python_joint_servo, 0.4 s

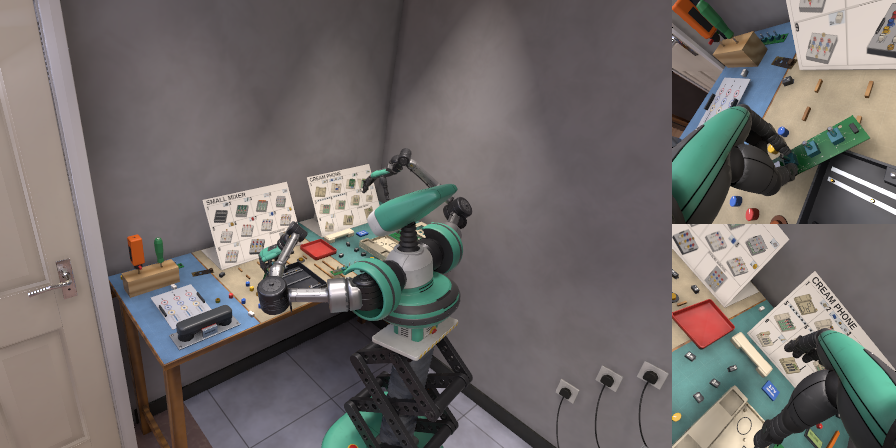R joints 120 77 -67 108 -87 93 -158, 469 -332 290, 0 -1 -100, 99 17 -1, 96, tips 15 -12 123, 21 106 124, 4 106 125, -13 107 122, -28 104 102. L joints 89 48 -72 111 47 -105 96, 553 205 69, 2 -3 -100, -73 -68 0, 1, tips 15 -36 124, 16 -59 126, 6 -44 64, -10 -41 57, -22 -41 51. Torso joints 191. Base. Camera -603 1192 1065, 57 -68 -45, -73 -67 8
right.servo_j([2.088, 1.343, -1.177, 1.876, -1.525, 1.631, -2.758])
right.gripper.move(0.096)
right.move_thumb(0.015, -0.012, 0.123)
right.move_index(0.021, 0.106, 0.124)
right.move_middle(0.004, 0.106, 0.125)
right.move_ring(-0.013, 0.107, 0.122)
right.move_little(-0.028, 0.104, 0.102)
left.servo_j([1.547, 0.834, -1.259, 1.929, 0.828, -1.835, 1.669])
left.gripper.move(0.001)
left.move_thumb(0.015, -0.036, 0.124)
left.move_index(0.016, -0.059, 0.126)
left.move_middle(0.006, -0.044, 0.064)
left.move_ring(-0.010, -0.041, 0.057)
left.move_little(-0.022, -0.041, 0.051)
torso.move(0.191)
base.move(0.000, 0.000, 0.000)

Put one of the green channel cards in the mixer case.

right.servo_j([2.089, 1.342, -1.175, 1.877, -1.525, 1.632, -2.757])
left.servo_j([1.947, 0.539, -1.706, 1.855, 1.365, -2.030, 2.538])
left.gripper.move(0.000)
left.move_thumb(0.017, -0.053, 0.118)
left.move_index(0.019, -0.043, 0.120)
left.move_middle(0.006, -0.045, 0.062)
left.move_ring(-0.011, -0.042, 0.057)
left.move_little(-0.022, -0.042, 0.051)
